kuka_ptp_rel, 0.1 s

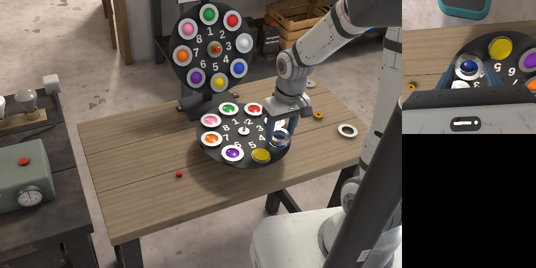R joints -13 7 137 0 36 -1, 388 75 111, 0 0 -100, -23 97 0, 58. Torso joints 451. Camera -356 446 847, 72 -15 -68, -18 -98 2

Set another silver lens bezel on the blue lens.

PTP_REL {A1 0.00, A2 0.49, A3 0.23, A4 0.00, A5 -0.73, A6 0.00}
GRIP(53.0)
